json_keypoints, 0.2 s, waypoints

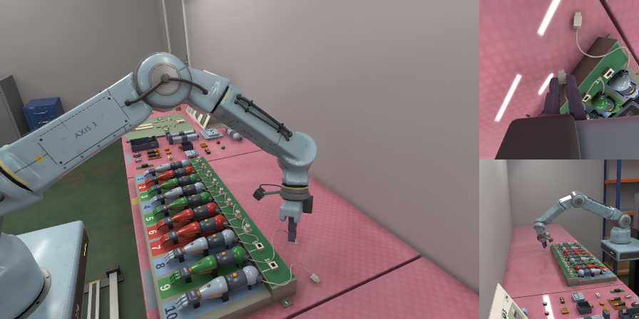R 657 -65 39, -17 -27 -95, -62 -72 32, 11. Base. Camera 352 -501 492, 34 84 -44, 92 -39 -3
{"arm": {"points": [677.3, -31.8, 152.3, 666.7, -53.7, 33.8, 647.7, -75.6, 43.5]}, "base": [0.0, 0.0, 0.000]}

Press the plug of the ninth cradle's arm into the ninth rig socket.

{"arm": {"points": [682.3, -37.7, 160.7, 657.9, -54.6, 44.0, 647.5, -70.5, 50.2]}, "base": [0.0, 0.1, 0.000]}
